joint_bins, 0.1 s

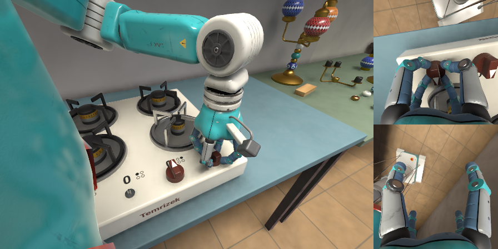R joints 91 103 -77 134 -69 86 -11, 304 -368 347, 1 1 -100, -49 -87 -1, 126, tips 0 -73 123, 72 0 123, 0 72 123, -72 0 123. L joints 40 51 -62 124 -122 90 -82, 315 213 77, -1 -1 -100, -92 -39 1, 27, tips 0 20 121, 20 0 121, 0 -20 121, -20 0 121. Torso joints 531. Base. Head 52 38. Camera 130 68 338, 49 62 -61, 78 -62 0

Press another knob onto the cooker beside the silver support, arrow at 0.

128 128 128 128 128 128 128 255 128 128 128 128 128 128 128 128 128 128 128 128 128 128 128 128 128 128 128 54 128 130 128 130 128 128 128 126 128 126 128 128 128 128 128 128 128 128
